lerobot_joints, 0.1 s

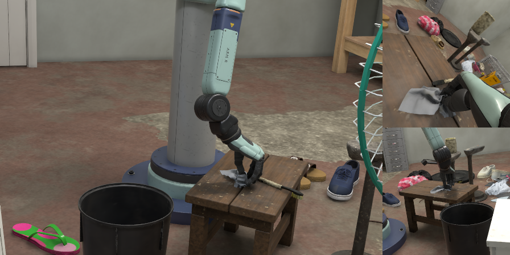R joints -38 111 -15 49 -95 -50 29, 375 335 285, 0 0 -100, -50 87 0, 0, tips 15 41 125, 22 52 126, 2 46 125, -13 47 121, -28 49 109. Camera 1919 831 995, -86 -38 -33, -42 90 7
{"j1.pos": -38.2, "j2.pos": 111.5, "j3.pos": -14.5, "j4.pos": 48.9, "j5.pos": -95.3, "j6.pos": -49.5, "j7.pos": 28.8, "grip.pos": 0, "thumb_x.pos": 14.8, "thumb_y.pos": 40.6, "thumb_z.pos": 124.5, "index_x.pos": 22.1, "index_y.pos": 51.7, "index_z.pos": 126.1, "middle_x.pos": 2.5, "middle_y.pos": 46.1, "middle_z.pos": 124.8, "ring_x.pos": -12.5, "ring_y.pos": 46.9, "ring_z.pos": 121.1, "little_x.pos": -27.9, "little_y.pos": 48.7, "little_z.pos": 109.4}

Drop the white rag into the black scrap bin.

{"j1.pos": -36.7, "j2.pos": 111.1, "j3.pos": -14.4, "j4.pos": 51.4, "j5.pos": -94.6, "j6.pos": -49.7, "j7.pos": 25.5, "grip.pos": 0, "thumb_x.pos": 19.3, "thumb_y.pos": 76.3, "thumb_z.pos": 105.1, "index_x.pos": 18.5, "index_y.pos": 28.8, "index_z.pos": 114.8, "middle_x.pos": 4.6, "middle_y.pos": 38.3, "middle_z.pos": 120.3, "ring_x.pos": -12.5, "ring_y.pos": 46.9, "ring_z.pos": 121.1, "little_x.pos": -27.9, "little_y.pos": 48.6, "little_z.pos": 109.4}
